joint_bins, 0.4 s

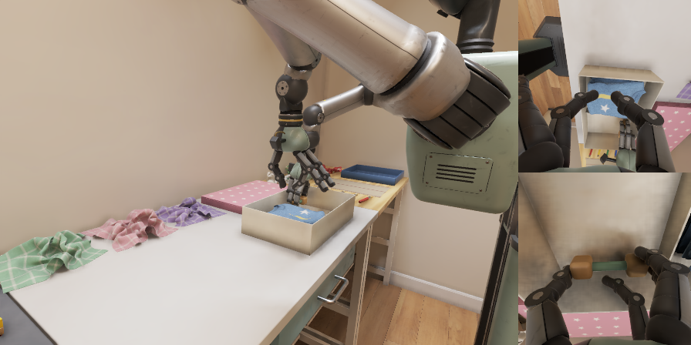R joints 109 38 -120 113 -66 1 72, 508 -199 48, 10 -1 -99, -1 100 -1, 105, tips 0 -55 145, 23 51 147, 0 68 145, -23 1 145. L joints 126 35 -108 131 -68 24 7, 392 108 185, -1 -8 -100, 100 0 -1, 17, tips 0 18 145, 23 -102 129, 0 -17 147, -23 -102 129. Torso joints 648. Base. Camera 64 754 352, 54 -82 -19, -83 -55 5

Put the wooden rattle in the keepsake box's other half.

122 127 127 126 131 123 126 182 128 128 128 128 128 128 128 128 128 128 128 128 128 128 128 128 128 128 128 36 128 128 128 128 128 128 128 128 128 128 128 128 128 128 128 128
